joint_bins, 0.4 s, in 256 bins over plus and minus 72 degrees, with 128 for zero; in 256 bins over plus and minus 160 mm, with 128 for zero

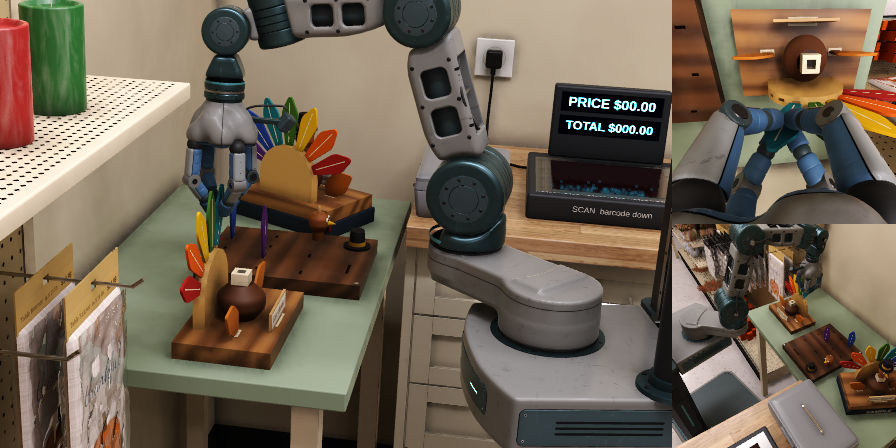R joints 54 -34 11 96 -17 72 -34, 522 -215 183, 3 8 -100, 86 51 7, 5, tips 0 -12 156, 13 0 156, 0 12 157, -12 0 157. Torso joints 581. Camera 461 1396 721, -7 -94 -33, -100 6 4

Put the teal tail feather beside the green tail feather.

128 128 128 129 129 127 128 0 128 119 133 142 128 136 128 143 138 113 128 138 128
